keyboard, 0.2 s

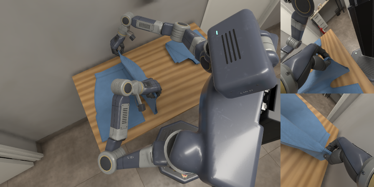R -194 865 740, 8 100 3, -88 8 -46, 1, tips 17 41 123, 22 58 126, 3 58 126, -12 48 122, -27 50 109. L 19 761 369, 12 99 6, -88 13 -45, 0, tips 17 -42 123, 21 -56 126, 8 -56 126, -13 -49 121, -28 -50 109. Base. Camera 1794, -6 89 45, 100 7 0

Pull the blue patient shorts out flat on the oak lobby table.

R> d8 w5 e1 x1 L> d8 w5 B 5 6 0.1
